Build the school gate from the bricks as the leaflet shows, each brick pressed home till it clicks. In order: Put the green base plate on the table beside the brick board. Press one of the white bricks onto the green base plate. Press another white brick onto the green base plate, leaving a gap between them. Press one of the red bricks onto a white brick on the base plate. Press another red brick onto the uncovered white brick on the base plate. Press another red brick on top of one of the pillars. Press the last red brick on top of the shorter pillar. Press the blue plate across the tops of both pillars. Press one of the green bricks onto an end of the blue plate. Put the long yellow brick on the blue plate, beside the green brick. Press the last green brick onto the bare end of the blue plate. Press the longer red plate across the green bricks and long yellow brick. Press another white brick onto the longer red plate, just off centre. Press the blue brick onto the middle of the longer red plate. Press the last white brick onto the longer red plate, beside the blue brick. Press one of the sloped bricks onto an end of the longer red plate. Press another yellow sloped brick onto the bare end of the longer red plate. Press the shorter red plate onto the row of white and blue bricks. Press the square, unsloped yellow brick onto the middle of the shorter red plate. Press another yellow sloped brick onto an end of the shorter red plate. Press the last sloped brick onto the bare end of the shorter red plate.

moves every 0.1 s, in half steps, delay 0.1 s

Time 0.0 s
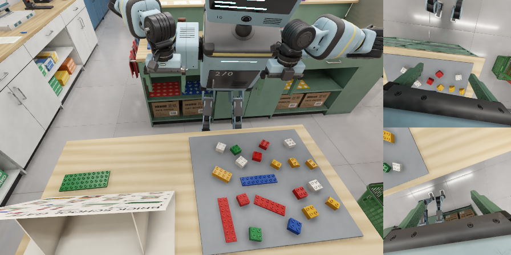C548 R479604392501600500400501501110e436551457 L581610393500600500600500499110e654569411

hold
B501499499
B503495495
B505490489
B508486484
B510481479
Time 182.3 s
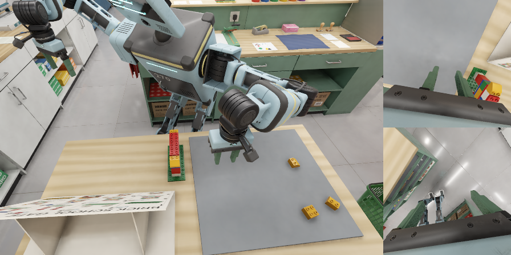C548 R368604425501600500412501548110e361551502 L533628327500600501402500482041e591598373

L593524458497494499500
L593526458498494501500
L592524456500496500500
L590524457500496500500
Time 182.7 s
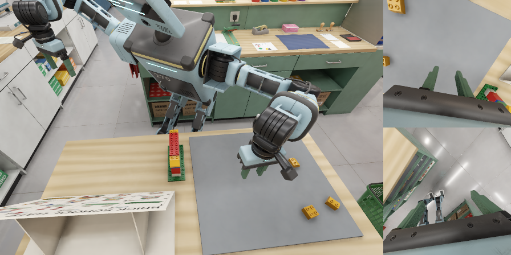C548 R368604425501600500412501548110e361551502 L554634318500600500402500478041e596601378

L590524457500494500500
L592524456499494498500e506500509
L592526456497494499500e499498503
L590526457498494501500e494500496
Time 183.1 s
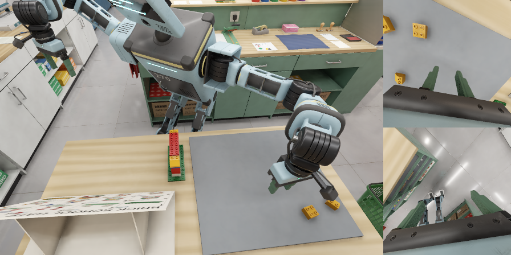C548 R368604425501600500412501548110e361550502 L574639309500600500403500474041e598601379

L585526459500494500500e488500487
L576524463499496498500e485498484
L555518471497496499500e486498486
L534510482e491500489
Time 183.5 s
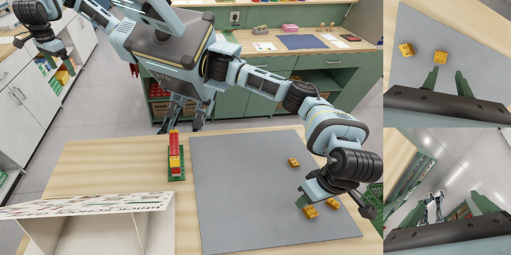C548 R368604425501600500412501548110e361550502 L592645301500600501404500470041e595601376

L514504492e495500493
Le501500497
hold
hold
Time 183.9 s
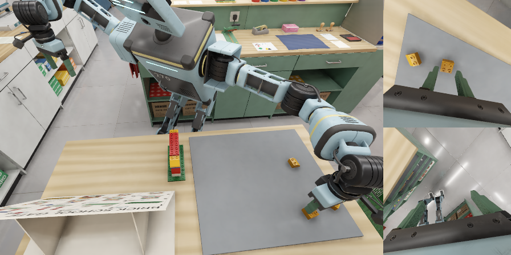C548 R368605425501600500412501548110e361550502 L595645300500600500405500470041e594601376

L502508499500498500500
L502518499
L502526499
L500530500
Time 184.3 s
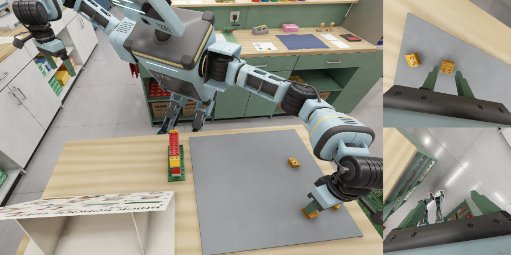C548 R368604425501600500412501548110e361550502 L595648299500600500405500469041e594602376

L500528500
L500524500
L500516500
L500508500
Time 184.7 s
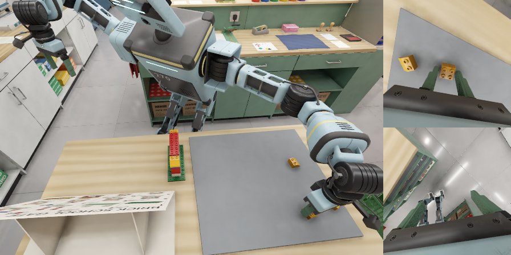C548 R368604425501600500412501548110e361550502 L595653299500600500405500469041e595603376

L500504500
hold
hold
L500500500500500500460
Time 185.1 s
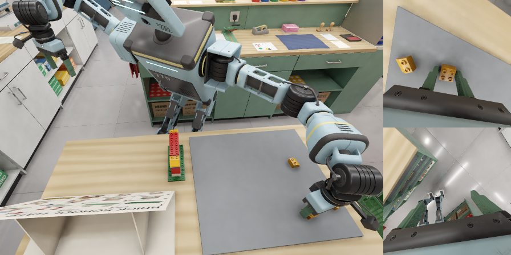C548 R368604425501600500412501548110e361550502 L595654299500600500405500469041e595603376

hold
hold
hold
L500498500
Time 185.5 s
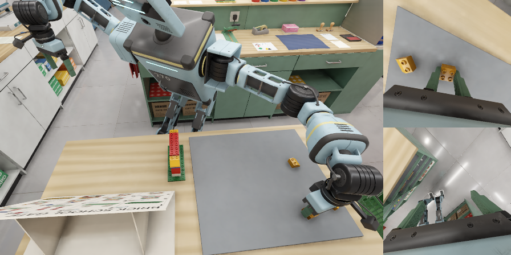C548 R368604425501600500412501548110e361550502 L595654299500600500405500469031e595603376

L500484500
L498466501
L493438503500502500500
L484420509
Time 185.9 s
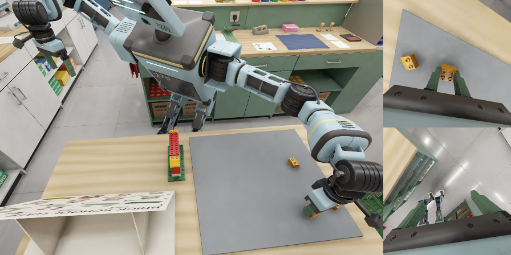C548 R368604424501600500412500548110e361550502 L595647300500600500405500470031e595602376

L455430523502504499500
L426452536502506499500
L410468543500506500500
L404478545500504500500
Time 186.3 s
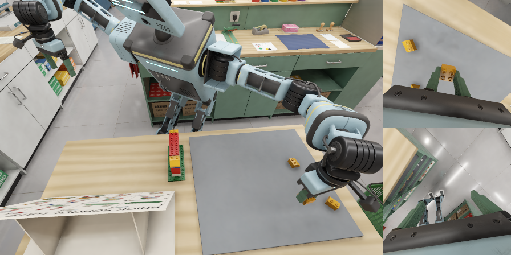C548 R368604425501600500412500548110e361550502 L581635306500600499404500473031e597600378

L404482545502504499500
L403484544503506501500
Re502500499 L401484544503506501500e493490492
L401484544503506501500
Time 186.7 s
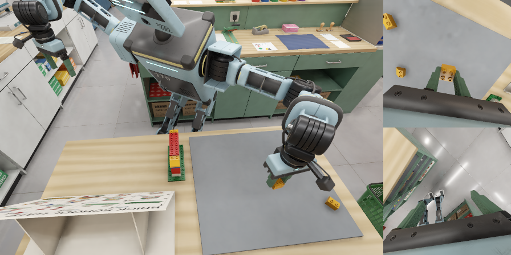C548 R368605425501600500412500548110e361550502 L560631315501600500403501477031e596599378

L401480544501506502500
L401482544501506502500
L402484546500506500500
L401484544502506499500e465482471
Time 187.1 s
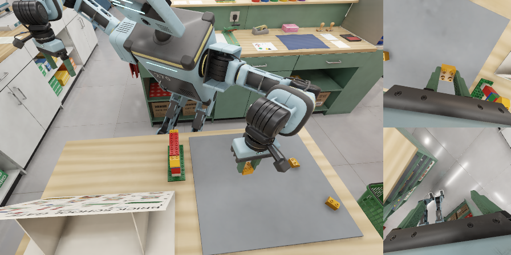C548 R368604425501600500412500548110e361550502 L538627325500600499402500481031e592597373

L403482544503506501500e459476469
L403480544501504502500
L404482545500504500500
L404484545500506500500
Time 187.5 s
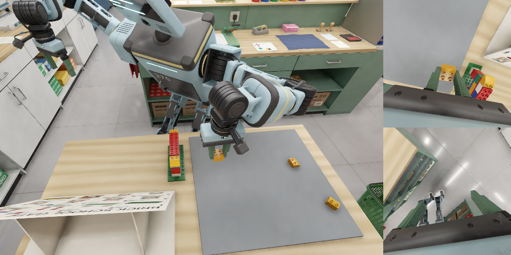C548 R368604425501600500412500548110e362550502 L517623334500600500401500484031e582592366

L403486544500506500500
L403492544500506500500e433476469
L407498542501506502500e433476473
L418504538501506502500
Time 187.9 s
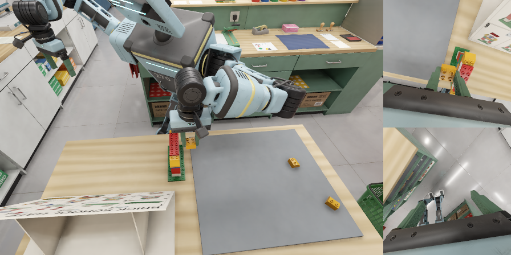C548 R368604425501600500412500548110e362550502 L496621343500600499401500489031e567588359

L440508527
L464508517500502500500
L483504507500502500500
hold
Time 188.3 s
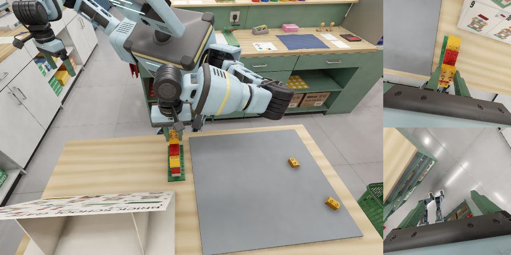C548 R368605425501600500412500548110e361550502 L486622347501600500400500491031e560587356

hold
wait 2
L502506499
L504512498
L502510499
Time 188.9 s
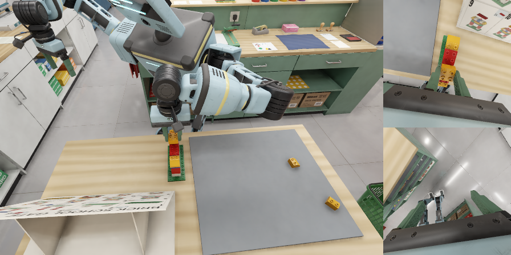C548 R368604425501600500412501548110e361550502 L487623347500600500400500491031e560587356

L500506500
L500506500
L500510500
L499512498
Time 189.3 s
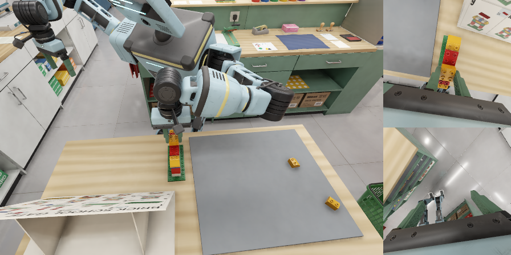C548 R368604425501600500412501548110e361550502 L487625347500600500400500491031e560588356

L500514500
L500520500
L500522500
L502520499502500499500
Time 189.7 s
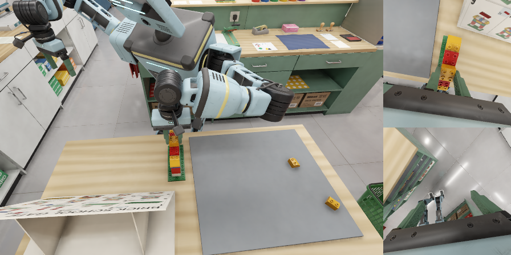C548 R368604425501600500412501548110e361550502 L487626347500600499400500491031e561589356

hold
hold
L500510500
L500502500501500497510
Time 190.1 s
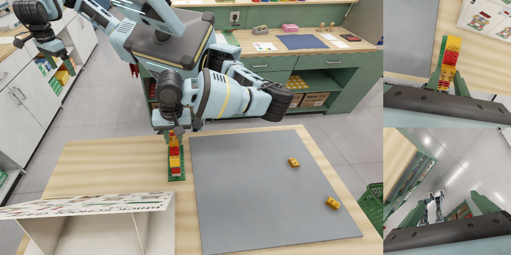C548 R368605425501600500412501548110e361550502 L487626347499600499400499491031e561589356

L502500499
hold
L500500500
L500498500
L500484500
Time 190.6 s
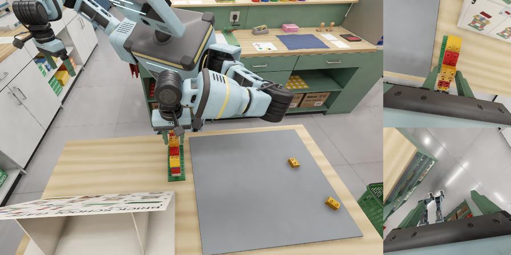C548 R368604425501600500412501548110e361550502 L487626347500600500400500491041e561589356

L504468498
L519452494500504500500
L542446487500508500500
L573470477500514500500e554498521
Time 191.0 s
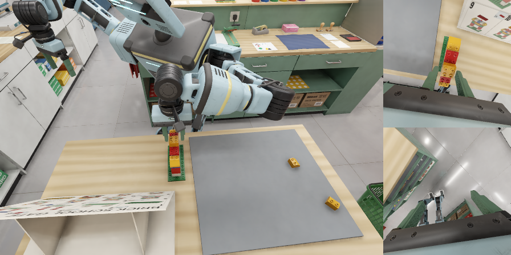C548 R368604425501600500412501548110e361550502 L490618346500600500400500493041e563586358

L594504471500518500500e577516529
L603522467500520500500
L602526465500520500500
L601526468500520500500
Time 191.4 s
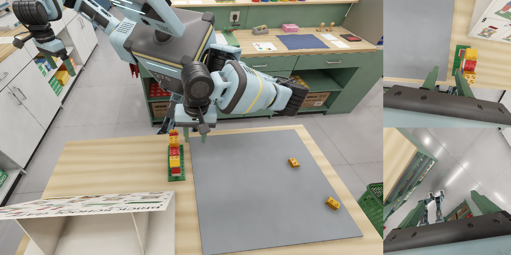C548 R368604425501600500412501548110e361550502 L510619340500600500400500507041e580591365

L601524468499520498500
L603524467499520498500
L600524466500520500500
L600526466500520500500
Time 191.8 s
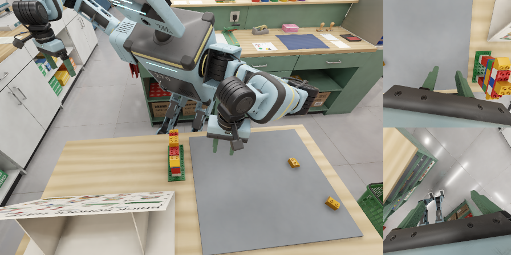C548 R368604425501600500412501548110e361550502 L532624333500600500402500522041e593597374

L601526468500520500500
L601524468500520500500
L602524465497520499500
L602526465497520499500
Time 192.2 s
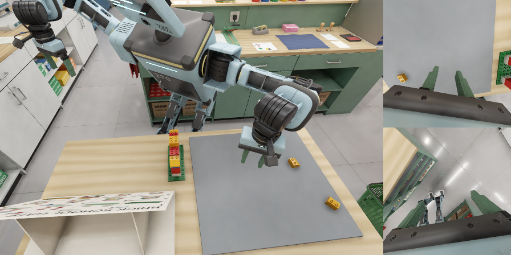C548 R368604425501600500412501548110e361550502 L555629326500600500407499536041e601601383

L601524468500520500500
L601524468500520500500
L600524466497520499500
L602526465499520498500
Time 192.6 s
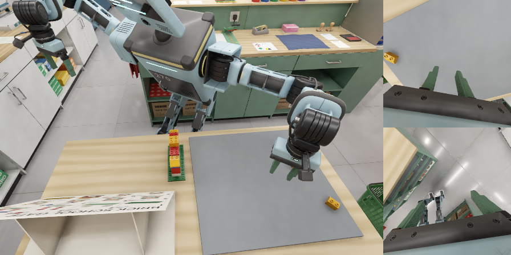C548 R368604425501600500412501548110e361550502 L577635319499600500413499550041e604602388

L600526466499520498500
L600526466498520501500
L600524466498520501500
L592526467499522498500
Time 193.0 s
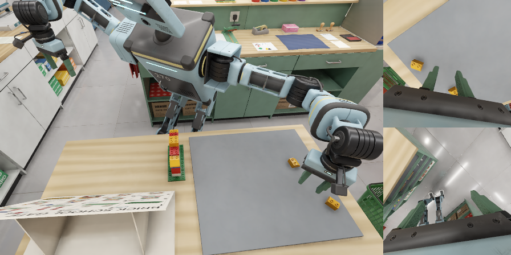C548 R368604425501600500412501548110e361550502 L600640312499600500422499562041e603603386

L582524469499520498500
L560518478497516499500
L535512486497512499500
L516506491
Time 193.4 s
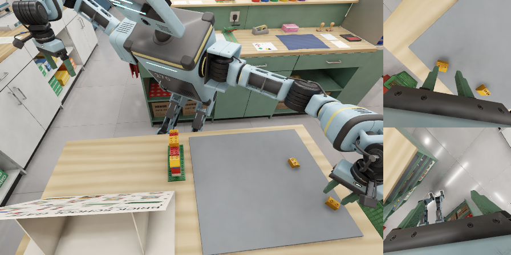C548 R368604424501600500412501548110e361550502 L616645308499600500431500572041e599603381

hold
hold
hold
L502508499
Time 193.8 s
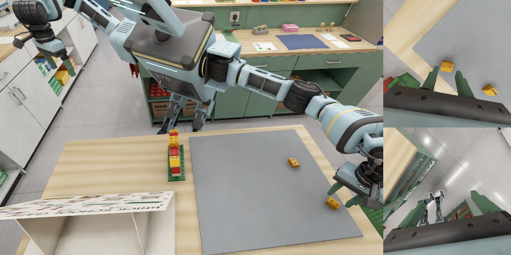C548 R368604425501600500412501548110e361550502 L617645307500600500432500573041e599603381

L504518498500502500500
L502526499
L500528500
L500526500
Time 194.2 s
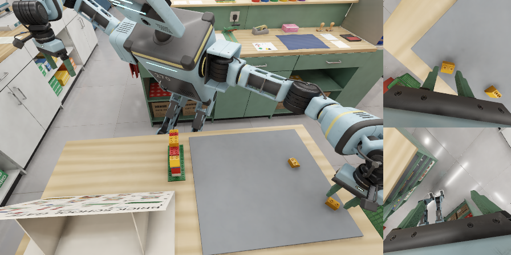C548 R368604425501600500412501548110e361550502 L618650307500600500432500574041e599603381

L500522500
L499514498
L500508500
L500504500
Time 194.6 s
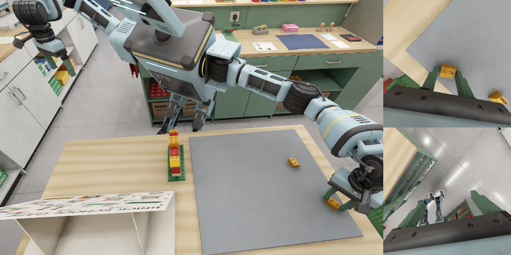C548 R368604425501600500412501548110e361550502 L618654307500600500432500574041e599604381

hold
hold
L500500500500500500460
hold
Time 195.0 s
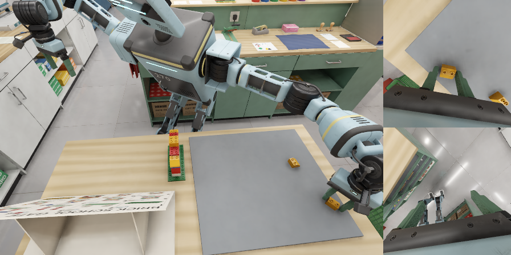C548 R368604425501600500412501548110e361550502 L618654307500600500432500574038e599604381

hold
hold
L500498500
L500484500
L498466501
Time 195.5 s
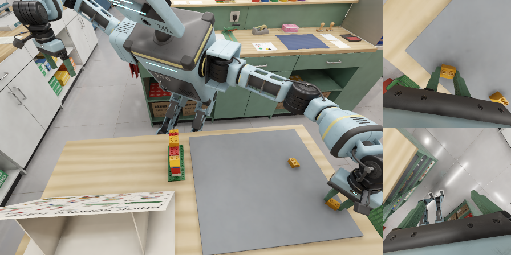C548 R368604425501600500412501548110e361550502 L618653307500600500432500574031e599604381

L493440503500496500500
L483422507500492500500
L454430519502488499500
L424450531502484499500
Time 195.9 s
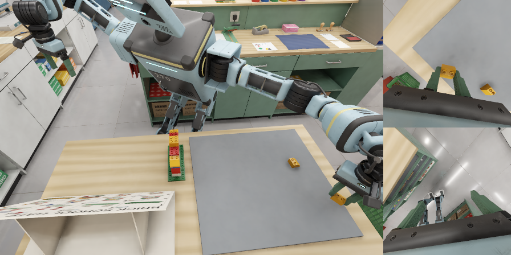C548 R368604425501600500412500548110e361550502 L615640308500600499429500571031e600602382

L410468539502482499500
L404478539501482502500
L400482541501482502500
L402482540503480501500
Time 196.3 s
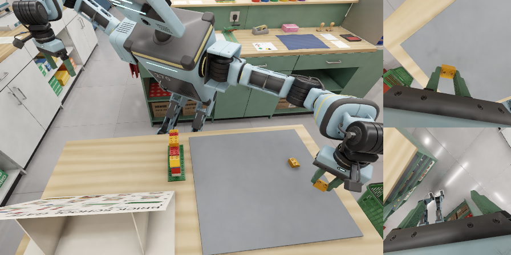C548 R368604425501600500412500548110e361550502 L595633315501600499421501561031e604602388

L401482538503480501500
L399484539503482501500
L400484541501482502500
L400482541501480502500
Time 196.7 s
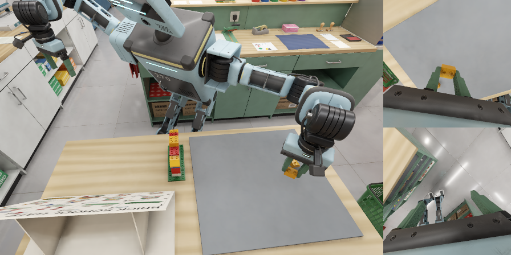C548 R368604425501600500412500548110e361550502 L573629323501600499413501549031e604602387

L401482538503480501500
L401484538503482501500
Re500500500 L399484539503482501500e473490466
L400482541501482502500
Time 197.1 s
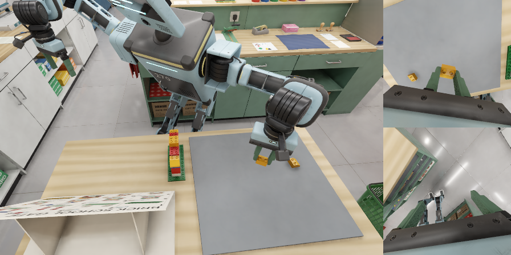C548 R368604424501600500412500548110e361550502 L552625331501600499407501536031e599601381

L401480538501482502500
L403482537503482501500
L403482537500480500500
L401482538500480500500e443482454
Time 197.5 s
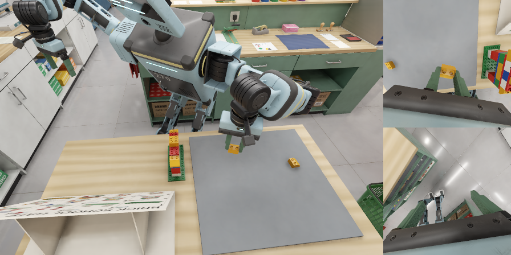C548 R368604425501600500412500548110e361550502 L530621339500600500403500523031e589598371

L401482538501482502500e440468459
L403482537501482502500e438458465
L404484539500482500500e433450469
L401490538500482500500e433448473
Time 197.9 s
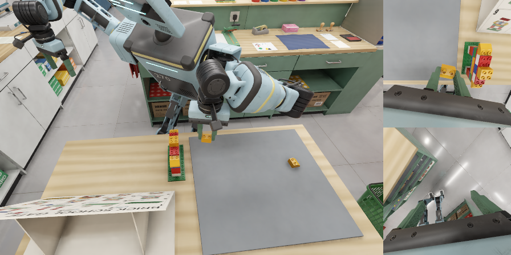C548 R368604425501600500412500548110e362550502 L508617347500600500400500509031e575589363

L407500536501480502500e433456478
L416508532501480502500
L440510522501486502500
L464508512500490500500
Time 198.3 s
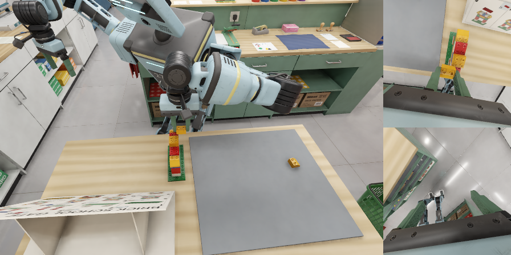C548 R368605425501600500412500548110e361550502 L489617354500600500400500495031e562583358

L483504507500494500500
hold
hold
hold
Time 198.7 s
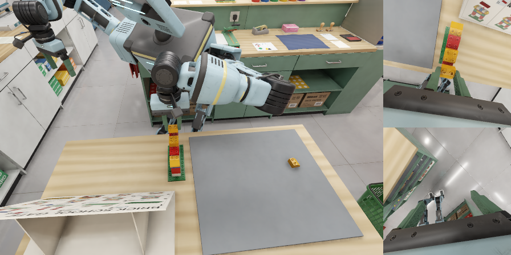C548 R368604425501600500412500548110e361550502 L486618355500600500400500491031e560583357

hold
L501512497
L501524497
L499526498
L499520498
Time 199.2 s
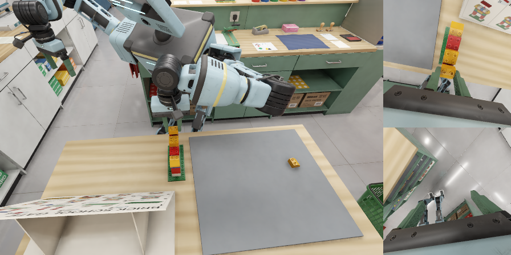C548 R368604425501600500412501548110e361550502 L486621355500600500400500491031e560584357

L501514497
L501508497
L502506499
L500504500
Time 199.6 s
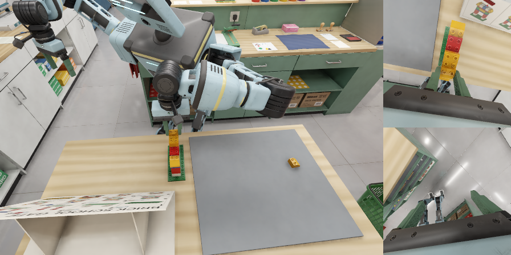C548 R368604425501600500412501548110e361550502 L486624354500600500400500491031e561585357

L500506500
L500506500
L500510500
L500514500
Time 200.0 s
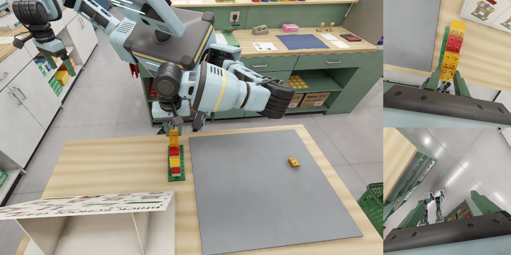C548 R368604425501600500412501548110e361550502 L486625355500600500400500491031e561586357

L500518500
L500520500
L500518500
hold
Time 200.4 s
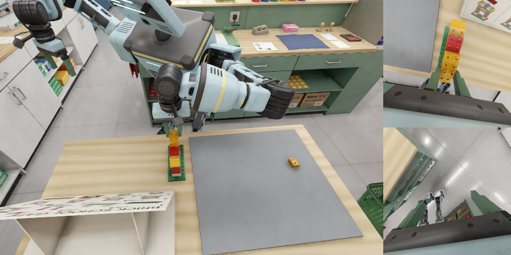C548 R368604425501600500412501548110e361550502 L486626355500600499400500491031e561586357

hold
L500510500
L500502500502500499510
hold
L500498500
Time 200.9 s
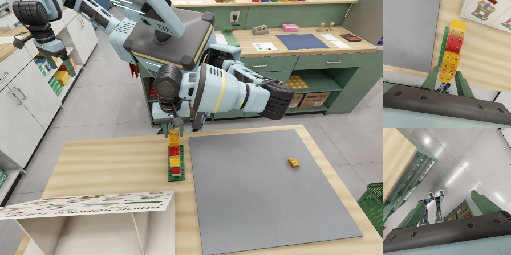C548 R368605424501600500412501548110e361550502 L486626354500600499400500491041e561587357

hold
L500496500
L500486500
L502472499
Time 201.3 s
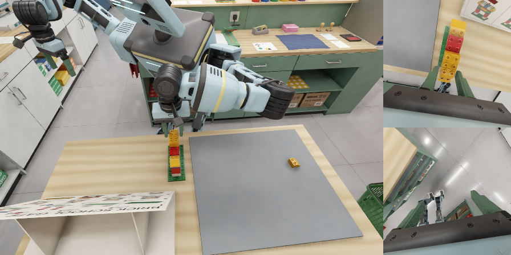C548 R368604425501600500412501548110e361550502 L486625355500600499400500491041e561586357

L514452498500494500500
L532444498500488500500e520478513
L556466494501478502500e550488523
L581498491502468499500
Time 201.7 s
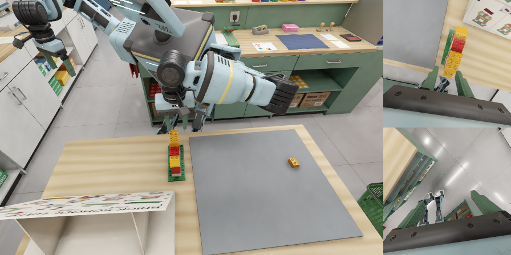C548 R368605425501600500412501548110e361550502 L493615354500600499402500482041e566583360

L593516490502462499500
L591522491500462500500
L591526491500462500500
L589526490500464500500
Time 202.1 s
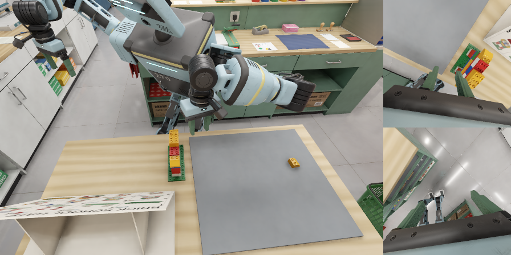C548 R368604425501600500412501548110e361550502 L513620352500600500411500455041e584590368

L589526490500464500500
L591526489499462498500
L589526490499462498500
L589526490500464500500
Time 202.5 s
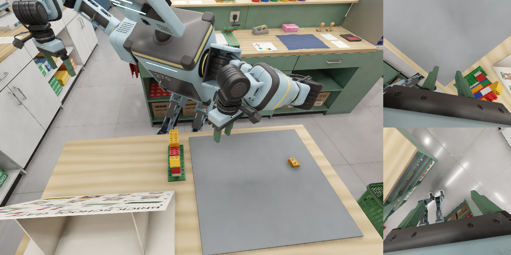C548 R368604425501600500412501548110e361550502 L532625350500600500427500432041e598598380

L591526491500464500500
L591526491500462500500
L589526490500462500500
Re500500500 L589526490500464500500e532530556
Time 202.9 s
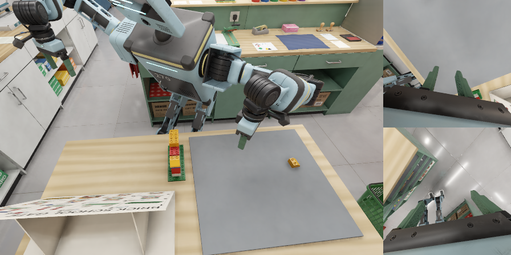C548 R368604425501600500412501548110e361550502 L552631349500600500449500414041e608604394

L589528490500464500500e529526555
L589528490500462500500e527512556
Re500500500 L589528492502462499500e523494557
L589526492500464500500e520482559
